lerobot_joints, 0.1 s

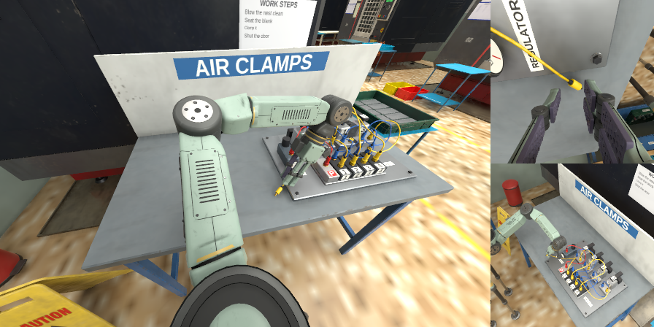R joints -18 111 92 100 62 110 6, 604 -178 64, -18 40 -90, -98 -9 16, 32. Torso joints 608. Base. Head -4 44. Camera 238 -6 491, 72 -5 -69, -7 -100 0
{"j1.pos": -18.2, "j2.pos": 111.1, "j3.pos": 91.8, "j4.pos": 99.9, "j5.pos": 62.4, "j6.pos": 110.2, "j7.pos": 5.6, "grip.pos": 27, "t1.pos": 607.8, "forward.pos": 0.0, "left.pos": 0.0, "turn_left.pos": 0.0, "pan.pos": -3.9, "tilt.pos": 43.9}

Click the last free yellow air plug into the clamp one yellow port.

{"j1.pos": -18.6, "j2.pos": 111.4, "j3.pos": 92.0, "j4.pos": 100.3, "j5.pos": 62.1, "j6.pos": 110.0, "j7.pos": 3.7, "grip.pos": 27, "t1.pos": 607.8, "forward.pos": 0.0, "left.pos": 0.0, "turn_left.pos": 0.0, "pan.pos": -4.0, "tilt.pos": 43.9}
